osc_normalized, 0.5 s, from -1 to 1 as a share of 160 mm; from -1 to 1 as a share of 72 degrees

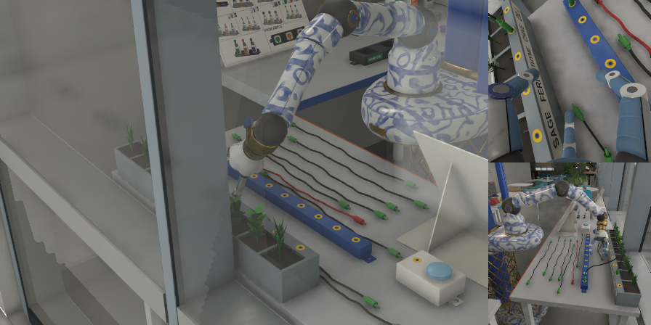R 637 -52 76, 0 -67 -74, -50 64 -58, 96, tips 0 -60 148, 47 27 148, -47 27 148. Base. Camera 1569 1372 1013, -50 -73 -47, -81 58 -5

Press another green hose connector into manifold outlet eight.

[0.002, -0.010, -0.145, 0.002, 0.007, 0.004, -0.66, 0.000, -0.047, -0.009, 0.071, 0.041, -0.002, -0.071, 0.040, -0.002, 0.000, 0.000, 0.000]
